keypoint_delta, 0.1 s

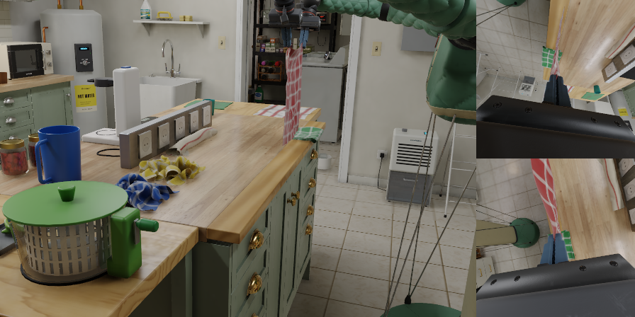R 270 92 2005, -16 88 -44, -94 0 34, 2. L 180 73 1745, 16 88 44, -94 0 33, 2. Base. Camera 1400, 1 28 96, 100 -2 0

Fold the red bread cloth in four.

R501500500495499502504499499 L501500500504499499495499502 B499477501
